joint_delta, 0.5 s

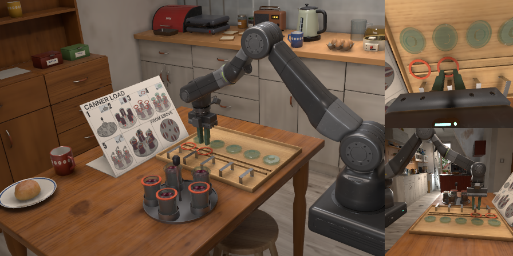R joints -4 56 62 0 63 -86, 686 -19 821, -1 0 -100, -100 0 1, 21. Torso joints 392. Base. Camera -292 1112 1536, 62 -68 -40, -76 -65 -8

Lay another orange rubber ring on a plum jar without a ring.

R500526501500473500500 B500500500
